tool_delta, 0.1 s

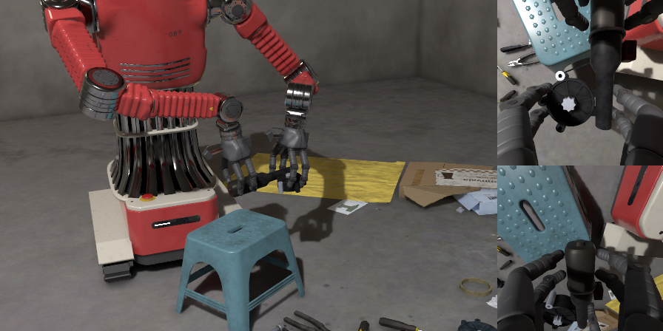R -48 589 1567, 12 99 12, -46 -6 88, 46, tips 18 -31 146, 18 32 146, -18 32 146, -18 -31 146. L 83 584 1596, -17 98 -9, -45 0 89, 87, tips 19 54 147, 18 -49 147, -18 -50 146, -18 49 146. Camera 899, -1 32 95, 100 4 0

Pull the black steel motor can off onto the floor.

R500500500500500500481t500504500i500495500m500495500r500504500 L501500498500501500485t500467496i500546489m500546491r500457492
